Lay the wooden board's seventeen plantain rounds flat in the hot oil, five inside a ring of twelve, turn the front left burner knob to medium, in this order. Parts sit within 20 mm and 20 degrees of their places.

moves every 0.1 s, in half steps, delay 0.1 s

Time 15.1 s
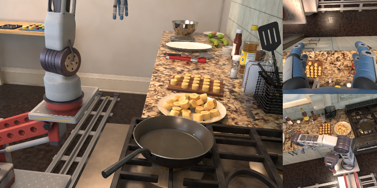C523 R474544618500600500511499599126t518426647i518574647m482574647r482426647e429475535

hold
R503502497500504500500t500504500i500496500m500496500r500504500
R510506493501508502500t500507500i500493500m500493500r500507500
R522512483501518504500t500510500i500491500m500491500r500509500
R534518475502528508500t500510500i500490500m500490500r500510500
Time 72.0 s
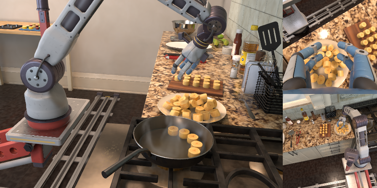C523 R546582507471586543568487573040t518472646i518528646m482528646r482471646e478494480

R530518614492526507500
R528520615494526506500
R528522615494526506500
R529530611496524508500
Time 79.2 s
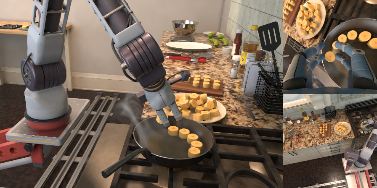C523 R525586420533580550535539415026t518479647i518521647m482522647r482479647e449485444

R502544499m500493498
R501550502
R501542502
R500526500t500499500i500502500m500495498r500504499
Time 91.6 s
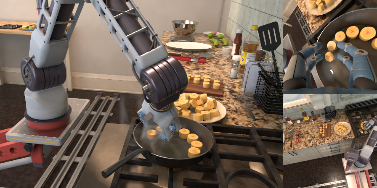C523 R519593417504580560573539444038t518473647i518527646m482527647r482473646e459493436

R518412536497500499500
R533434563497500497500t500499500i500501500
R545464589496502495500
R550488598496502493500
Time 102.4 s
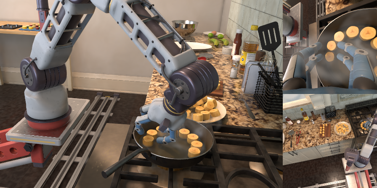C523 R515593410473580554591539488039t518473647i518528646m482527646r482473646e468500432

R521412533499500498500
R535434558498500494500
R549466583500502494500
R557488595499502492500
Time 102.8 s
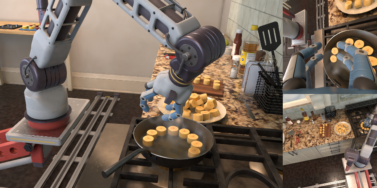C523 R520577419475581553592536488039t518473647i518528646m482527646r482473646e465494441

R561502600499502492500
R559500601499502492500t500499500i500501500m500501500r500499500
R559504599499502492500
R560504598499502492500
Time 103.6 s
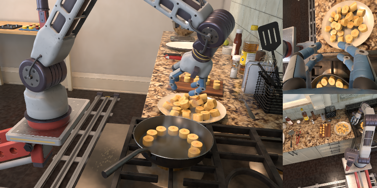C523 R543578457485584552595527485041t518472647i518528646m482528646r482472646e470492456

R559510599499502490500
R559512599499502490500
R559514599499504490500
R560514598499504490500
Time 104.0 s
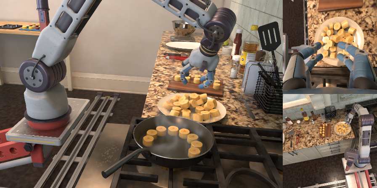C523 R554580477491585551597520484041t518472647i518528646m482528646r482472646e475493464

R560512598499502490500
R560514598499502490500
R559514599499502490500
R559514599499502490500
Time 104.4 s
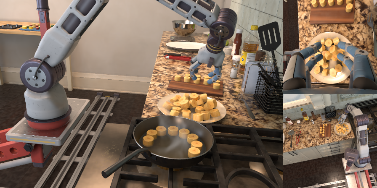C523 R568583500498586551598513482041t518472647i518528646m482528646r482472646e482498475

R559514599499502490500
R561514600499502490500
R559516599499502490500
R559520599499502490500
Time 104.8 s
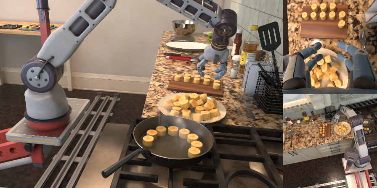C523 R580586520503587549598507481041t518472647i518528646m482528646r482472646e490504484

R558524597499502492500
R557532593499502492500
R551540582
R543540568501500496500
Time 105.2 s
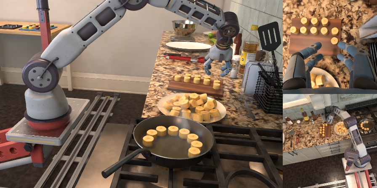C523 R592592540508587549598502480041t518472647i518528646m482528646r482472646e498515494

R530536547
R517524528
R508512512
hold
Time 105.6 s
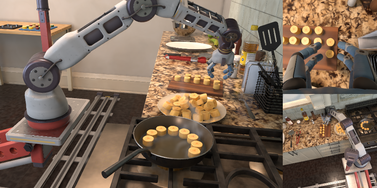C523 R597598549509587549598501480041t518472647i518528646m482528646r482472646e502522498

R500500500
hold
hold
R498510501
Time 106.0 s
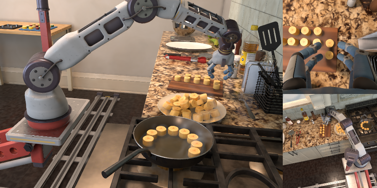C523 R597598549510587549598500480041t518472647i518528646m482528646r482472646e502522498

R498522501
R497538503
R497546503t500502500i500498500m500499500r500501500
R496540501t500505500i500495500m500495500r500504500
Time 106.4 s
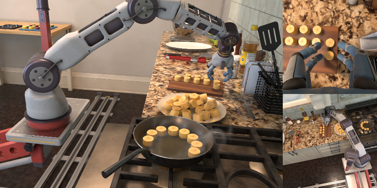C523 R597602549509587549598500480041t518472647i518528646m482528646r482472646e503523498

R500524500t500505500
R500510500t500505500i500495500m500495500r500504500
Ri500496500m500496500r500504500
Rt500505499i500493499m500494499r500506499
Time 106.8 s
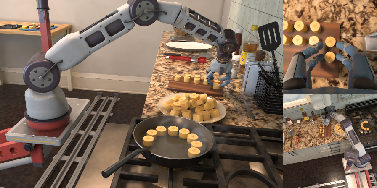C523 R597608549509587549598500480029t518478647i518523646m482523646r482476646e504524498

R500498500t500501500i500499500m500499500r500500501
R500482500t500502499i500497499m500497499r500503499
R500464500t500499500i500502500m500499500r500502500
R500452500
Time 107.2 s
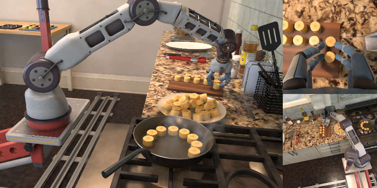C523 R597606549510587549598500480023t518481646i518519646m482521646r482477646e503523498

R502456499i500502501
R500472500t500499501m500499500r500503500
hold
R500500500m500498500
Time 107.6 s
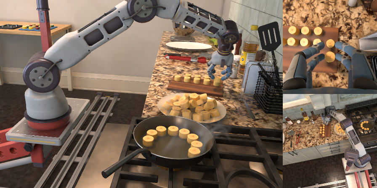C523 R597599549510587549598500480026t518479646i518521647m482522647r482478647e502521498

hold
Rm500497500
hold
R496494495m500497499r500503499
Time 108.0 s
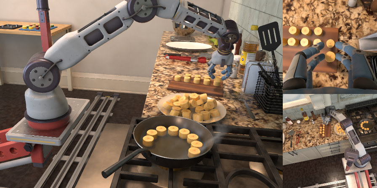C523 R597598549510587549598500480027t518479647i518521647m482522647r482478647e502521498

R491482484m500497499
R480466462
R466454439501496502500m500497499
R453452418501494504500m500496499r500503499
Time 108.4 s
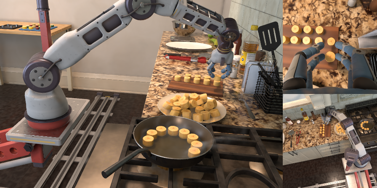C523 R595595546510587549598500480027t518479647i518521647m482522647r482478647e500518496

R447460406502490506500
R443470400501488508500r500504499
R443482399501488510500
R442486397501488510500
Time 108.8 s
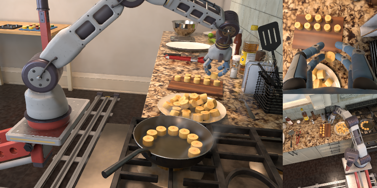C523 R583587525503586550599504487026t518479647i518521647m482522647r482478647e491505484

R442490397501486510500m500496498
R442488397499486511500
R442490397499486511500
R442488397499486511500m500496499
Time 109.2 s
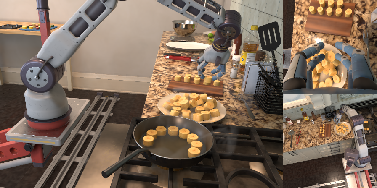C523 R571584504493586551599511496026t518479647i518521647m482522646r482479647e486501474

R442490397499486511500m500495499
R440488397499486509500
R442490397499486509500
R443490399499486511500
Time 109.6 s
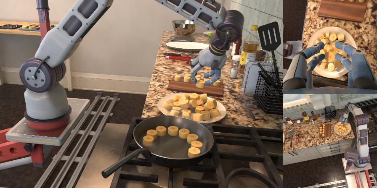C523 R559582483483585549599516505026t518479647i518521647m482521646r482478647e481498466

R443490399499486511500
R442490397499486511500r500505499
R442492397499486509500r500505498
R444496396497486509500
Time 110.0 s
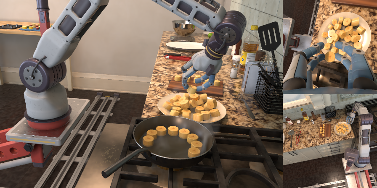C523 R549580465475584548597522513026t518479647i518521647m482521646r482478647e479497460

R442496397497486509500
R442498397497486509500
R440498397497486509500
R442500397497486509500r500505499
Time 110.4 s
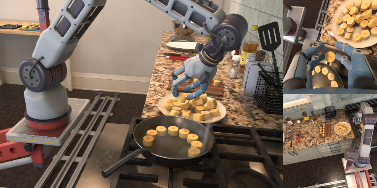C523 R535579441464583543593529522026t518479647i518521647m482521646r482479646e476498450

R442502397497486511500m500494499
R442504397497486509500
R443504399497486509500
R447512404496486508500
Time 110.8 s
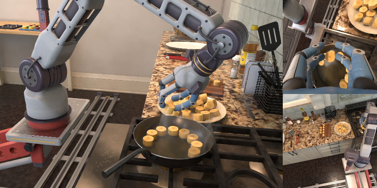C523 R523580420456581538589535530026t518479647i518521647m482521647r482478647e474500441

R453526416496488508500
R463532436
R477530461r500506499
R490520482498498501500
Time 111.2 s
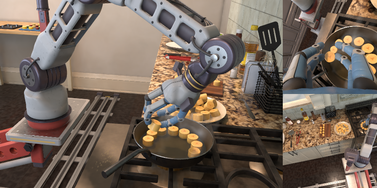C523 R514584404450580534585539535026t518479647i518521647m482521647r482478647e474503435

R498510494
hold
R500500500
hold
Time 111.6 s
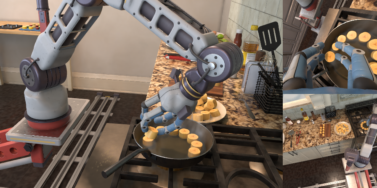C523 R514586403450580533585539535026t518479647i518521647m482521647r482479647e474503434

R500502500r500506498
R502514499
R502530499
R500544500m500494498r500506498
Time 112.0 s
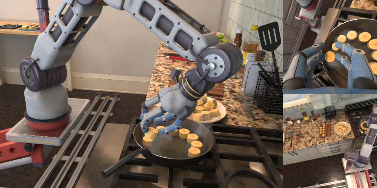C523 R514588403450580533585539535026t518479647i518521647m482521647r482479647e475504434

R501550502
R501542502
R502528499t500499500i500501500m500495498r500505498
R500512500t500495500i500505500m500499499r500501499
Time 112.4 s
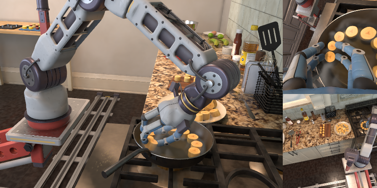C523 R514597403449580533585539535026t518479647i518521647m482521647r482479647e477507432

R500504500t500494500i500506500m500502499r500498499
Rm500504499r500498499
Rm500504499r500497499
Rm500504501r500497500
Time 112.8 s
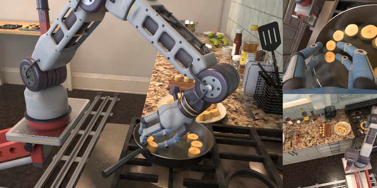C523 R514598403450580533585539535038t518473647i518527647m482524645r482476646e477507432

Rm500503501r500497501
hold
hold
hold
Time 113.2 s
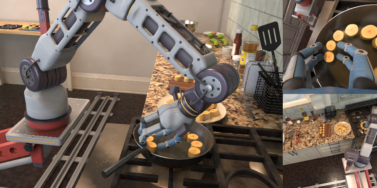C523 R514598403450580533585539535038t518473647i518527647m482527646r482473646e477507432

R500484500
R500464500
R501432504
R506412511502500499500
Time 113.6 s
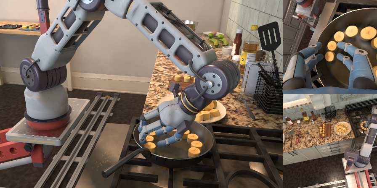C523 R514594403450580533585539535038t518473647i518527647m482527646r482473646e476506433

R516412537501500497500
R527434565503498495500t500499500m500501500r500499500
R533464592503498495500
R539488603503498495500
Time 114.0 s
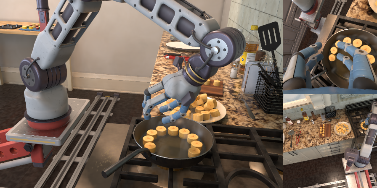C523 R518577412452581533586536536039t518472647i518527647m482527646r482473646e473498442

R541502609505498494500
R541502609504498492500i500501500
R541504609504500492500
R541504611504500492500
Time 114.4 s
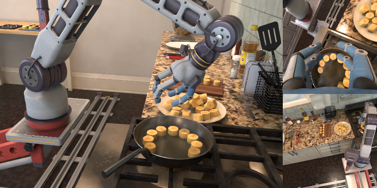C523 R525577432454582534586533538040t518472647i518527647m482528646r482472646e473496449

R541506609504498492500
R541506609504498492500
R541506609504498492500
R543508608505498490500
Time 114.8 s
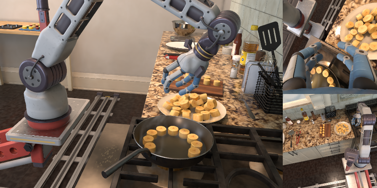C523 R533578454457583535587528540040t518472647i518528647m482528646r482472646e475494459

R543508608505500490500
R541510609504500492500
R541512609504498492500
R541514609504498492500
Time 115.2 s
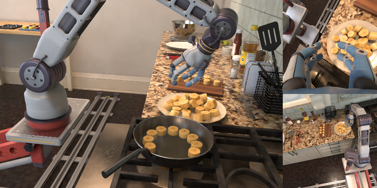C523 R541580476462585537588522541040t518472647i518528647m482528646r482472646e478495468

R541512609506498492500
R541510609505498490500
R543512608503498491500
R543514608504500492500
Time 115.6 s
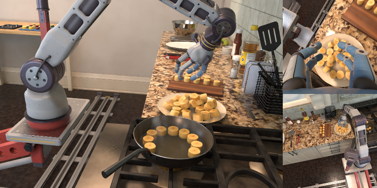C523 R549582498465586538588516544040t518472647i518528647m482528646r482472646e482498476

R541514609506500492500
R541512609506498492500
R541512609504498492500
R543514608504498492500
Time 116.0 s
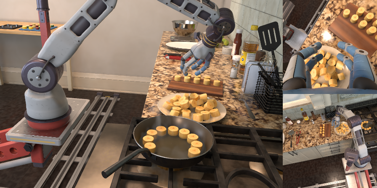C523 R559585524470586540588510546040t518472647i518528647m482528646r482472646e489504488

R540514607505500490500
R540516607505498490500
R540524607504498492500
R541532604505500494500
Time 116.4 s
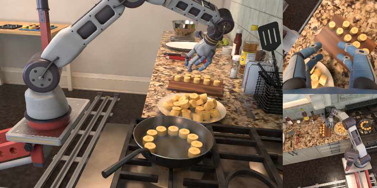C523 R567588546474587542588503547040t518472647i518528647m482528646r482472646e495513499

R535538592
R528540577503500497500
R521536552
R512524532501500497500
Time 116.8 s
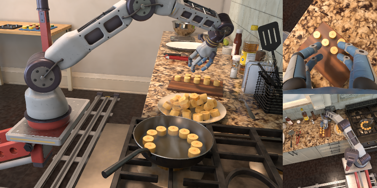C523 R573596564475587544588501548040t518472647i518528647m482528646r482472646e502525507

R506510513
R502504506
hold
hold
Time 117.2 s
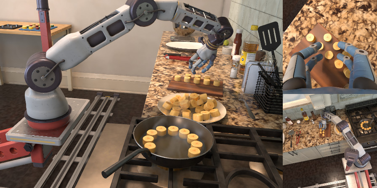C523 R575598566476587544588500548040t518472647i518528647m482528646r482472646e502526508

hold
R497510499
R496522499
R496538499
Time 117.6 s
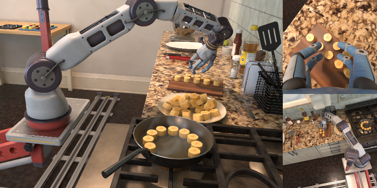C523 R574599566476587544588500547040t518472647i518528647m482528646r482472646e502526508

R496544501t500503500i500498500m500499500r500501500
R498540501t500506500i500495500m500496500r500505500
R498526501i500495500
R500514500t500504500i500495500m500496500r500505500
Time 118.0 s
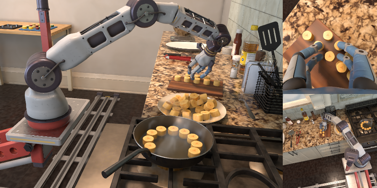C523 R574607566476587544588500548033t518476647i518525647m482526646r482475646e503528508

Rt500502499i500498499m500499500r500501500
Rt500506498i500493498m500494498r500506498
R500496500t500501500i500499500m500499500r500501500
R500480500r500501500
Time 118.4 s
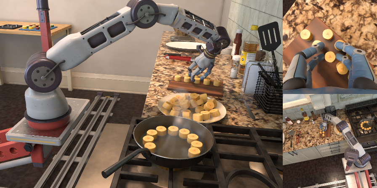C523 R574608566476587544588500548023t518481646i518520646m482522646r482478646e503528508

R500462500m500499501r500501501
R500452500t500499500m500498500
R500456500t500499500m500497500
R500472500m500497500
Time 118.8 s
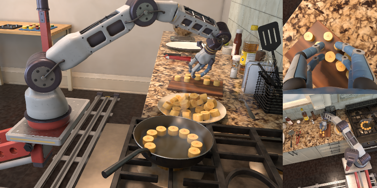C523 R574601566476587544588500547025t518480647i518521647m482523647r482478647e502525508

hold
Rm500497500r500502499
Rr500503499
hold
